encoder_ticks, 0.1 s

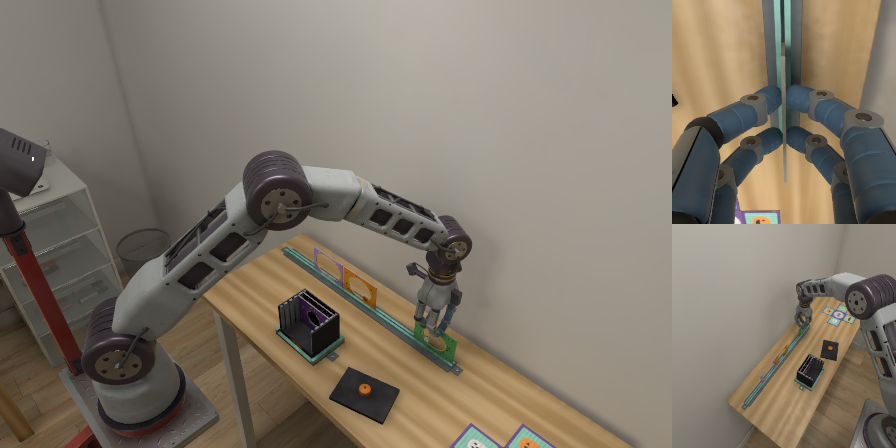R joints 30 43 80 0 58 -30, 862 -324 913, -1 1 -100, 100 0 -1, 0, tips 18 -8 148, 18 8 147, -18 8 148, -18 -8 147. Torso joints 372. Camera 160 -731 1767, 56 59 -58, 72 -70 -1
2387,2537,2959,2048,2703,1707,0,18,-8,148,18,8,147,-18,8,148,-18,-8,147,372

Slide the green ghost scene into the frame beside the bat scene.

2387,2537,2959,2048,2703,1708,0,18,12,135,18,-18,131,-18,-19,130,-18,18,131,372
